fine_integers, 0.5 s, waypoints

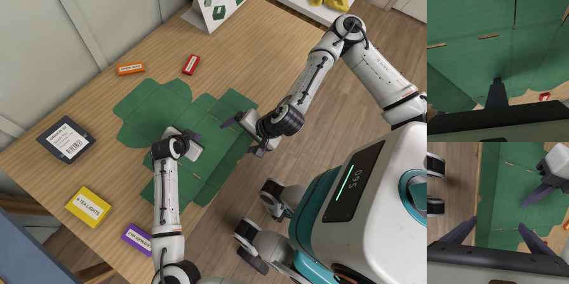R 421 -51 75, 37 0 -93, 93 3 37, 121. L 546 16 20, 6 -61 -79, 100 4 4, 0. Base. Camera 353 276 743, 17 -36 -92, -79 -60 9
42147,-5097,7477,19779,20460,3770,12089,54630,1598,1976,18059,18491,-5681,0,0,0,0

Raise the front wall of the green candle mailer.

48748,-4914,7281,21539,21981,833,12000,53891,1596,572,18238,18648,-5829,30,-4,3,1
